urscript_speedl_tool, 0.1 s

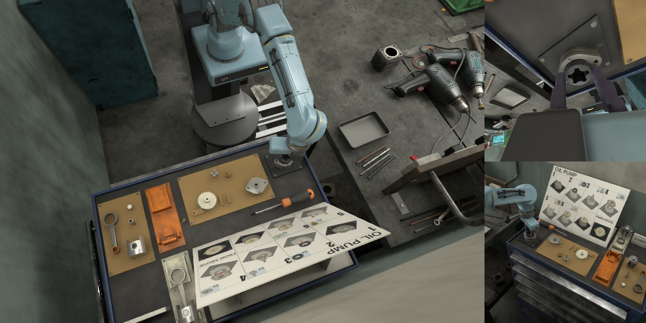R 176 828 387, -1 100 0, -100 -1 3, 38. Base. Camera 874, 2 91 41, 100 -3 0

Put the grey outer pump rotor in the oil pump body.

speedl(in_tool([0.001, -0.001, 0.020, 0.00, 0.00, 0.00]), a=5)
rq_move(255)
set_base([0.000, 0.000, 0.00])
